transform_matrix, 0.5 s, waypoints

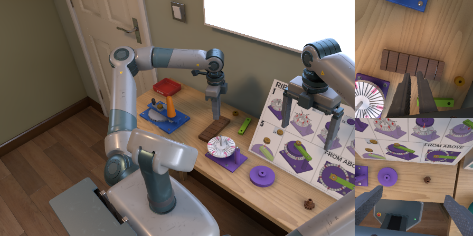R 509 -101 275, 0 0 -100, 0 -100 0, 128. L 556 317 86, -1 -1 -100, 87 49 -1, 13. Camera -167 -434 944, 44 64 -63, 76 -64 -11
right matrix: 1.000 0.000 -0.001 0.509 0.000 -1.000 -0.002 -0.101 -0.001 0.002 -1.000 0.275; gripper: 0.128
left matrix: -0.492 0.871 -0.010 0.556 0.871 0.492 -0.006 0.317 -0.001 -0.011 -1.000 0.086; gripper: 0.013

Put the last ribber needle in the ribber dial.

right matrix: 1.000 -0.001 -0.001 0.508 -0.001 -1.000 -0.002 -0.102 -0.001 0.002 -1.000 0.275
left matrix: -0.172 0.985 -0.002 0.610 0.985 0.172 -0.003 0.332 -0.002 -0.003 -1.000 0.054
